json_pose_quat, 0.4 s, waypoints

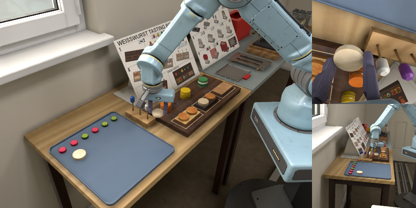R 574 -60 85, 0 0 -100, 97 -23 0, 42. Camera 586 703 647, -3 -82 -57, -100 3 0
{"arm": {"position": [0.574, -0.060, 0.085], "rotation": [0.001, 0.783, 0.621, 0.002], "gripper": 0.042}}

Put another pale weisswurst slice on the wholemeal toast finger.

{"arm": {"position": [0.451, -0.152, 0.092], "rotation": [-0.001, 0.784, 0.621, 0.001]}}
